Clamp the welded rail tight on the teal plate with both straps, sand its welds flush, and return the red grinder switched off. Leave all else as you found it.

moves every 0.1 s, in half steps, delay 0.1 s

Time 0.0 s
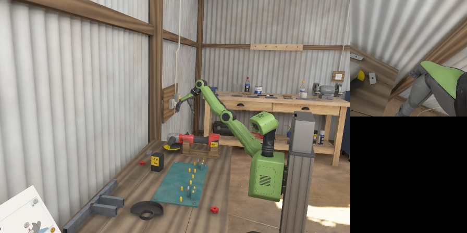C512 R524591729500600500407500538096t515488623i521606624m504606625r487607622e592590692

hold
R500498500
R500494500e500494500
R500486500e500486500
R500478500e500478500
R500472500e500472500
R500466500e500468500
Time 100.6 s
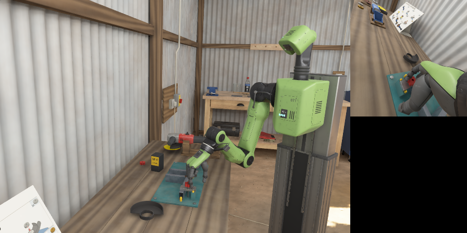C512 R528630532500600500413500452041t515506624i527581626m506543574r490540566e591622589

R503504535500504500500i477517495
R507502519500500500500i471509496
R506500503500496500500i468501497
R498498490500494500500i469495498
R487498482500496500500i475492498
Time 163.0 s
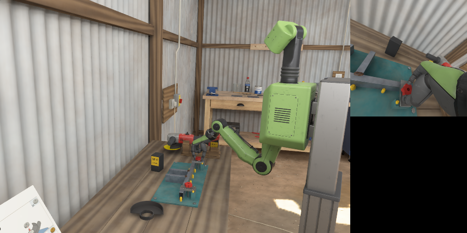C512 R537631609497600496421500561013t513526624i516564625m507544572r490540564e612621566

R503500504487528511500t507529490m500500497r500500497
R504500505486526513500i505474490m500500497
R507500504488526514500t510530490i505475490m500500497r500500497
R507500504487528516500
R505500503486528518500t511529490i503474489m500500497r500501497
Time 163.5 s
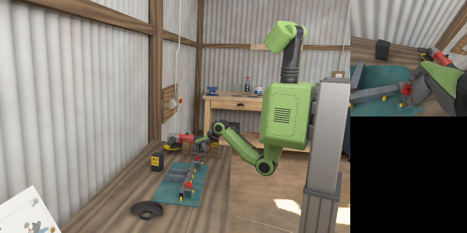C512 R538631610482597486440500580010t511528624i526563625m507544567r490540559e617622566

R501500503488526519500i495473487m500500497
R498500499489526521500
R500500500490526524500t513527490m500501497r500501498
R509504505489526526500t517528490i502474489
R511504506490522524500t519529490i504475490r500501499
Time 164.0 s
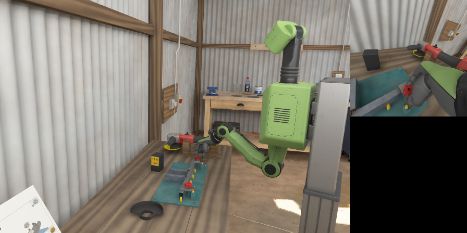C512 R537631609462591483458500591012t507527623i516564625m507545564r490542557e622623564

R510506503493518521500
R507506504494516520500t520528490i503474489r500501500
R503504506494516520500t518525491i500471487
R503504506494516524500
R504504505495516527500t519526490i501471487
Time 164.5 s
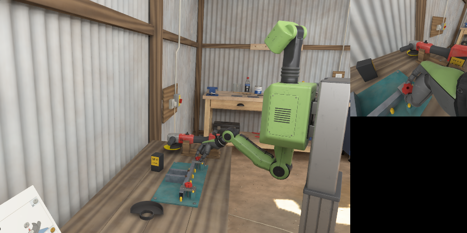C512 R538631609444581484472500596012t509529623i517566626m507545563r490543556e630624560

R509506505494516529500i504473489
R511506506492514528500
R508506506493510517500
hold
hold
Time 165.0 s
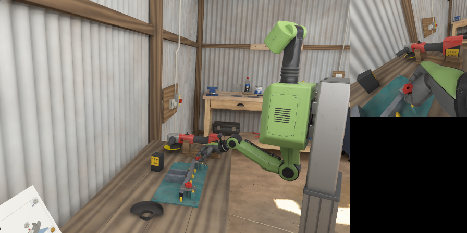C512 R538631609427567486481499598012t510529623i515567626m507545563r490543556e639623556

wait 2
R498500499500500500500
hold
Rt518524491
Rt507518493i505468487
Rt491513495
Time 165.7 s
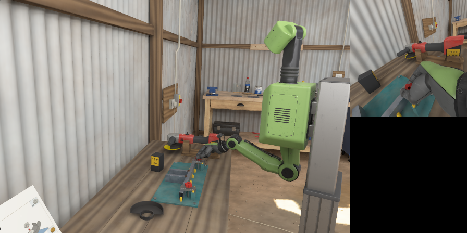C512 R537631609427567486481499598000t528543619i515565625m507545563r490543556e639623556

Rt490505499
Rt491503500
Rt493502500
Rt494496502i503479491m500500502r500500501
Rt491481507i500496498m500499506r500499505
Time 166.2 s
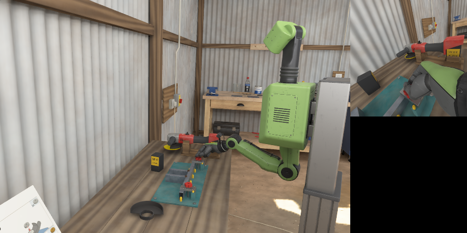C512 R537631609426566486481499598000t526553616i516562625m507545563r490543556e639623556

Rt489466509i499512501m500498506
Rt489464509i499516501m500499506r500497507
Rt488462506i499516500r500498506
Rt490471501i500508500m499500505
Rt497492500i500502500
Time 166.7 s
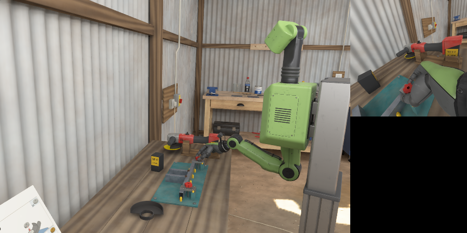C512 R538631608427567486481500598025t516520625i515577625m507543570r490540564e639623556

Rt501502500i500499500
Rt502507500
hold
hold
R500472500498500499500
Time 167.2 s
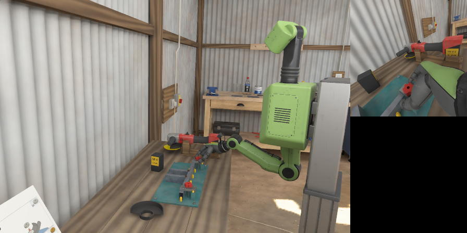C512 R538631608427567486481500598031t515515624i515579625m506543574r490540566e639623556

R501446503499502497500
R501438528500504487500
R504444556500508478500
R508456581503512472500
R511468591502516470500
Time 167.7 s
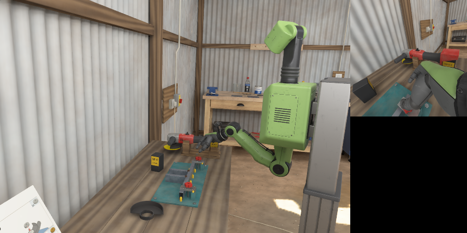C512 R539618616434575489486501599031t515515624i515579625m506543574r490540566e632623567

R515472596503518468500
R518470595503518468500
R521470594501518469500
R524470596499518468500
R529470596499516468500
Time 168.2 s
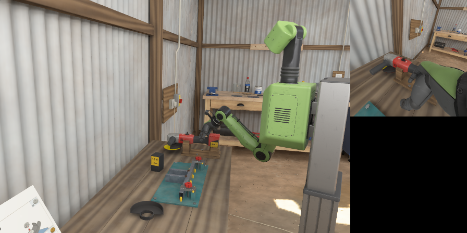C512 R544611644460592499503503600031t515515624i515579625m506543574r490540566e618611597

R533472596498516470500
R539476595495516470500
R544480593494514472500
R548486590492514473500
R549490584490512477500
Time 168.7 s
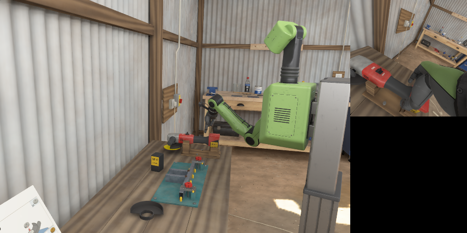C512 R554606667483599498516505599031t515515624i515579625m506543574r490540566e612600611

R544494566491510482500
R535496545493508487500
R521498525
hold
hold
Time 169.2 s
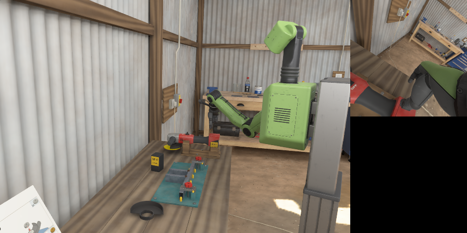C512 R563604680495600492524509597031t515515624i515579625m506543574r490540566e611590620

hold
R501500498500500500500 B500500505
B500500519
R498500499 B500500538
R495500497 B500500551
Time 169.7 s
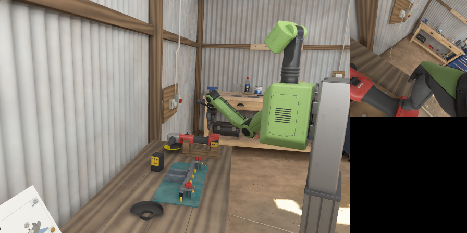C512 R558604678496600492521509597031t515515624i515579625m506543574r490540566e608590620

B500500553
B500500545
B500500529
hold
R503498502
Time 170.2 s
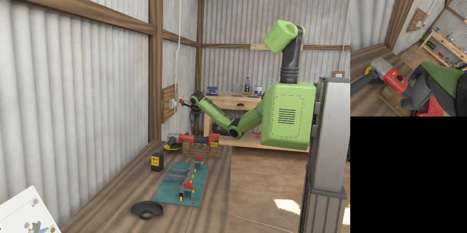C512 R532604666497600491506509599031t515515624i515579625m506543574r490540566e590590616

hold
R500500500
hold
hold
hold
Rm500500501
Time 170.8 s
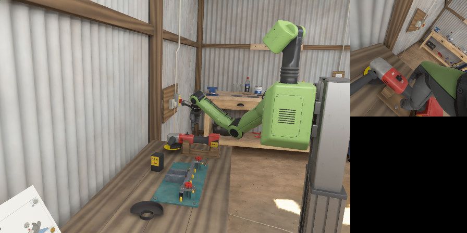C512 R533604666497600491506509599031t515515624i515579625m506543574r490540566e591590616

Rt500495501i501506501m500501508r500499503
Rt500486501i503514501m499507527r500499519
Rt500480501i505523500m498533546r498520547
Rt501480499i505521498m498557542r497555552
Rt500485497m499556523r498559536
Rm501528505r500544510
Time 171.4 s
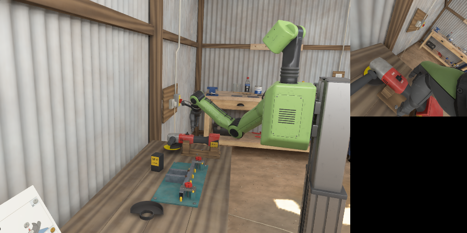C512 R533604666497600491506509599076t515496625i519601626m503571620r488556612e591590616

Rm500513499r501518499
Rm500505500r500512498
hold
hold
hold
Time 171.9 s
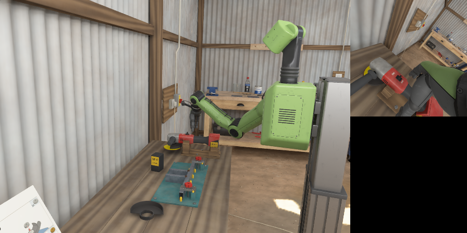C512 R533604666497600491506509599096t515488623i521604625m504606626r488607622e591590616

hold
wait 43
R496514499t500508502i500497501m500497500r500496500
R490530500499498502500t500517502i500488501m500488500r500488500
R487536500r500488500
R489530501499498502500t500505500i500490499m500489500r500488500
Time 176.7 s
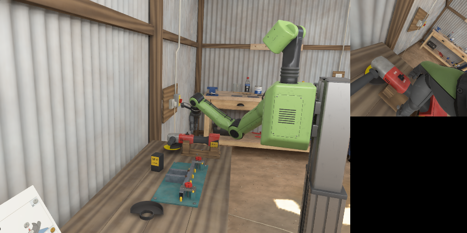C512 R531609666497600491505509599084t515499625i521596626m504599626r488599622e591591615

R490518503499496502500t500503500i500499499m500495500r500495500
R490510503i500498500m500495500r500496500
R489502501499496502500t500505500m500500499
R486500502t501510500i500495501m500499500
R485500503499496502500t501517499i501491500m500497500
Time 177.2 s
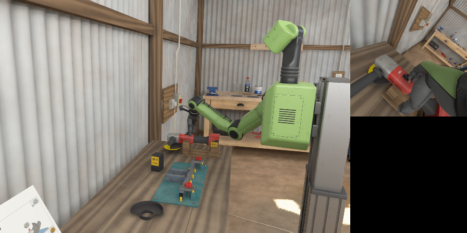C512 R529612667496599490503510599071t515505625i519590626m504591625r488590622e590592614

R483500502t501515499i502491500m500495500
Rt500492500i502501500m500499500
R496500499t499486500i502506499
R508494499501502498500i501508499
R517492501504504501500i501507499
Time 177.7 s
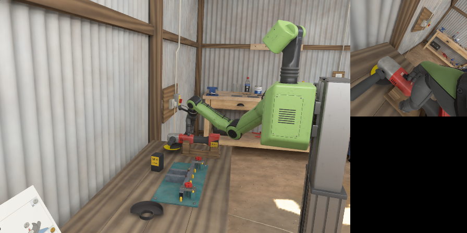C512 R527612667496599489502511599066t515507625i521586625m504589625r488590622e588591614

R523498506508508503500i500503500
R529506512509510505500i500500501
R534508519512512507500i500498500
R540512521515514510500i500498500
R542520521517514511500
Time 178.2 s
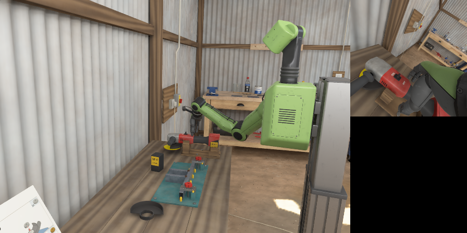C512 R534613671491600499510502599070t515504624i521590625m504589625r488590622e595594615

R538528517514512511500
R523548510508508509500
R510566503500502503500
R501570498496500502500
R500562497496500502500
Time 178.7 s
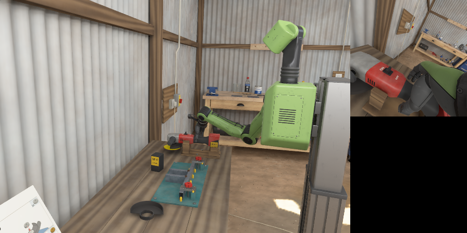C512 R540625674485599507517496598070t515504624i521589625m504589625r488590622e608598614

R500546497497500500500
R501532498497498500500
R500522500
R500520500498500499500
hold
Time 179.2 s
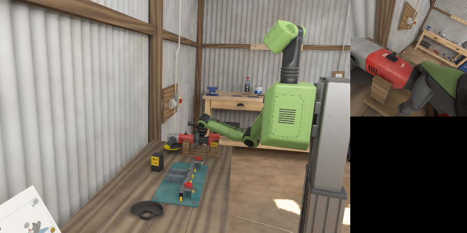C512 R540635674484599504517499599070t515504624i521589625m504589625r488590622e609601612

R500504497
hold
hold
hold
hold
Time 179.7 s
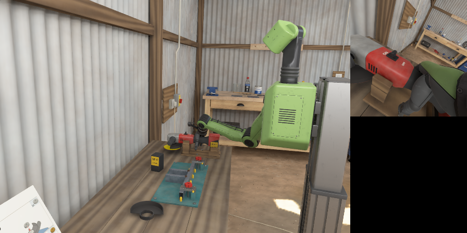C512 R540635674484599504517499599070t515504624i521589625m504589625r488590622e609601612

hold
R500504500
hold
hold
hold
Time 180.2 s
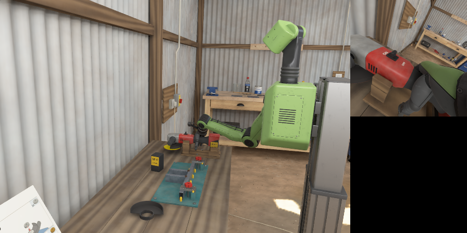C512 R540635674484599504517499599070t515504624i521589625m504589625r488590622e609601612

hold
hold
hold
R498504499
hold
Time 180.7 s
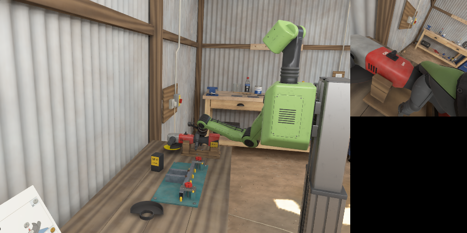C512 R541635674484599504517499599070t515504624i521589625m504589625r488590622e609601612

hold
hold
hold
hold
hold
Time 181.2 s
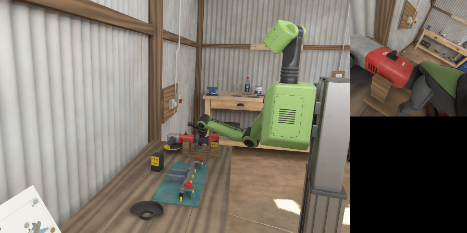C512 R541635674484599504517499599070t515504624i521589625m504589625r488590622e609601612

hold
hold
hold
hold
hold
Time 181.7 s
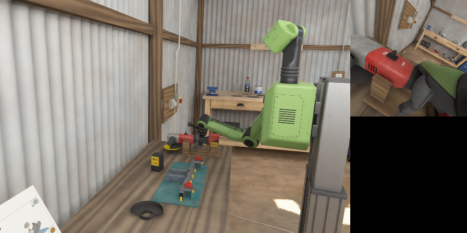C512 R541635674484599504517499599070t515504624i521589625m504589625r488590622e609601612

hold
R497504500
hold
hold
R497504500500500500500
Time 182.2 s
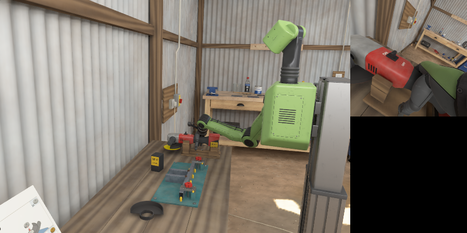C512 R540635674484599504517499599070t515504624i521589625m504589625r488590622e609601612

hold
hold
R498504499
Rt500505500i500495500m500496500r500496500
Rt500506500i500494500m500495500r500495500
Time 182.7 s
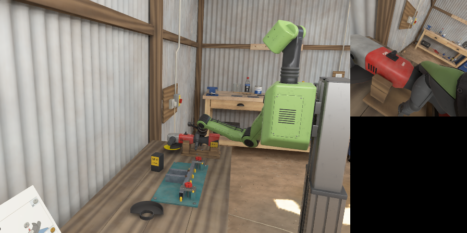C512 R541636674484599504516499599070t515504624i521589625m504589625r488590622e609601612

Rt500506500i500494500m500495500r500495500
Rt500505500i500494500m500495500r500495500
Rt500505500i500495500m500495500r500495500
Ri500495500m500495500r500495500
Rt500504500i500495500m500495500r500495500
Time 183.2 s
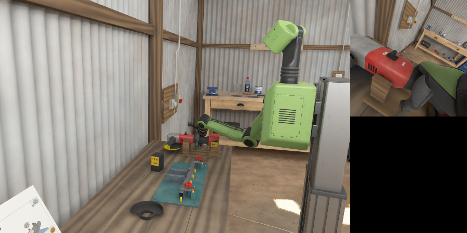C512 R541636674485599504516499599053t515513624i521580625m504581625r488582622e609601612

Rt500504500i500495500m500495500r500495500
Rt500504500i500496500m500495500r500495500
Rt500504500i500495500m500495500r500495500
Rt500504500i500496500m500495500r500495500
Rt500504500i500496500m500495500r500495500
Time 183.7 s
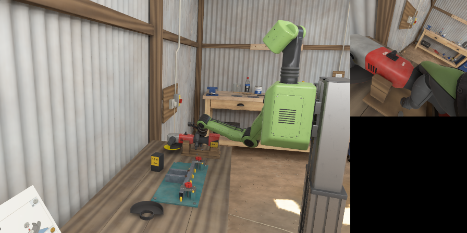C512 R541636674484599504516499599040t515518624i521573625m504574625r488574622e609601612

Rt500504500i500496500m500495500r500495500
Rt500504500i500496500m500495500r500495500
Rt500504500i500496500m500495500r500495500
Rt500504500i500496500m500495500r500495500
Rt500504500i500496500m500495500r500495500
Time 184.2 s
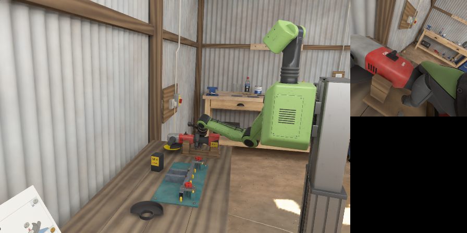C512 R540636674484599504516499599027t515524624i521567625m504566625r488567622e609601612

Rt500504500i500496500m500495500r500495500
Rt500504500i500501500m500495500r500495500
Rt500504500m500495500r500495500
Rt500499500i500502500m500495500r500495500
Rt500499500m500495500r500495500
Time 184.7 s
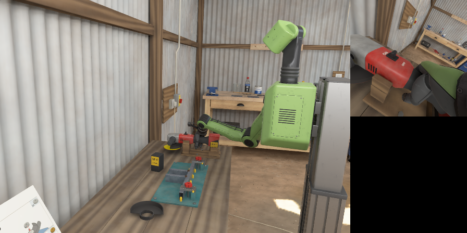C512 R540636674484599504516499599018t515529624i521565625m504558625r488559622e609601612

Rm500495500r500495500
Rm500495500r500495500
Rt501511498i500495499m500498499r500499499
Rt502522493i499489497m500496497
Rt503530489i499484495m500495496r500502500
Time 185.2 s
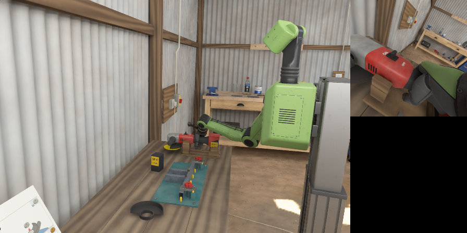C512 R540636674484599504516499599012t515531624i521563625m504552625r488554621e608601612

Rt502524490i499488496r500496498
Rt502520492i500492497r501494498
Rt501519493i500494498
hold
Rt501521492r500499500
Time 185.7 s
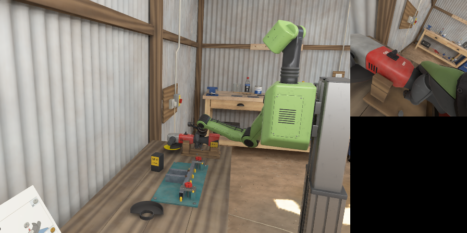C512 R540636674485599503516499599001t516536622i521557622m504547622r488551620e608601612

hold
hold
hold
hold
hold
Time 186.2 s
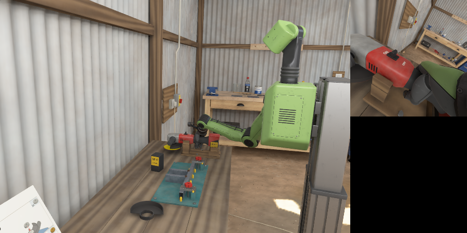C512 R540636674485599503516499599001t516536622i521557622m504547622r488551620e608601612

hold
hold
hold
hold
hold
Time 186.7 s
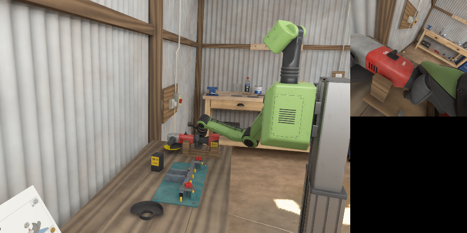C512 R540636674485599503516499599001t516536622i521557622m504547622r488551620e608601612

hold
hold
Ri500496499
hold
hold
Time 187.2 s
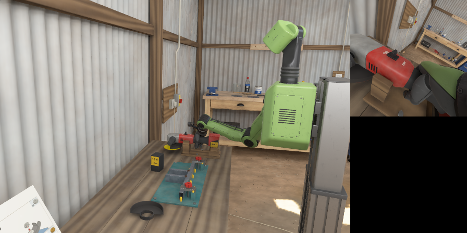C512 R540636674485599503516499599001t516536622i521557622m504547622r488551620e608601612

R499500502
R499494502e500492500
R499484502e500482500
R499470502e500470500
R497452500e499460502
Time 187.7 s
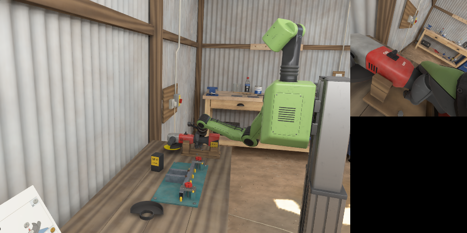C512 R541635674485599503516500599002t516536622i521558622m504547622r488552620e609600611

R497436498t502522491i500492498r500501500e496454505
R495424496e495452506
R492424497e493452505
R492422497e493452505
R494430495e496452502
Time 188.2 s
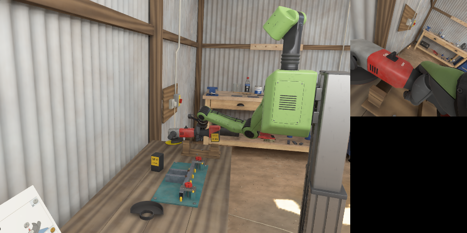C512 R541623674487599503517500599004t515535622i521559623m504547622r488553620e609589612

R494434495e496452502
R495438493501500506500e497454500
R495440493e497454500
R495440493e497454500
R495442493499500507500e497456500
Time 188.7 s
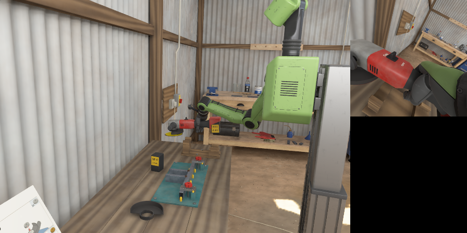C512 R541609675486599503517499599004t515535622i521559623m504547622r488553620e608576612

R496442492e497456500
R496442492e497456500
R496438492e497454500
R495440493501498508500e497454500
R495440493e497454500
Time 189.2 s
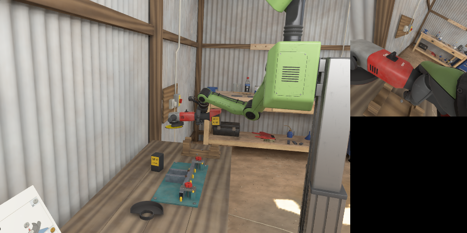C512 R541596675486599503517499598004t515535622i521559623m504547622r488553620e608564612

R496440492e494454501
R496440492e494454501
R496440492e494454501
R496440492e494454501
R496442492e494454501
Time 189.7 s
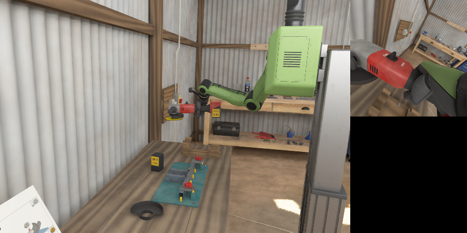C512 R541584675485599504517499598004t515535622i521559623m504547622r488553620e609551612

R498448493e496456499
R498458493e496462499
R497468490
R497476490e494490501
R496484492e492508501
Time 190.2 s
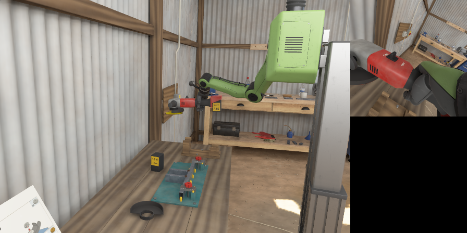C512 R541576675484599503517499599004t515535622i521559623m504547622r488553620e609540611

Re492512501
hold
hold
hold
hold
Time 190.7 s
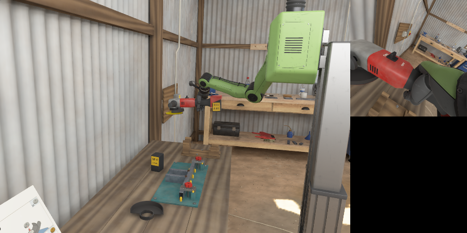C512 R541576675485599503517499599004t515535622i521559623m504547622r488553620e609540612

hold
hold
hold
hold
hold
